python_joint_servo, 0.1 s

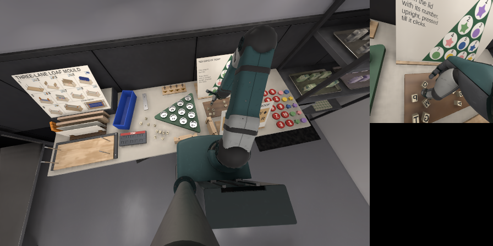R joints 12 50 121 -14 21, 499 -67 70, -16 25 -95, 84 -47 -26, 21, tips 15 22 124, 15 72 126, 6 43 75. Torso joints 827. Base. Head -3 68. Camera -3 170 893, 37 -2 -93, -5 -100 0
arm.servo_j([0.211, 0.869, 2.115, -0.244, 0.366])
arm.gripper.move(0.021)
arm.move_thumb(0.015, 0.022, 0.124)
arm.move_index(0.015, 0.072, 0.126)
arm.move_middle(0.006, 0.043, 0.075)
torso.move(0.827)
base.move(0.000, 0.000, 0.000)
head.move(-0.046, 1.187)

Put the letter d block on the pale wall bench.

arm.servo_j([0.218, 0.897, 2.101, -0.265, 0.359])
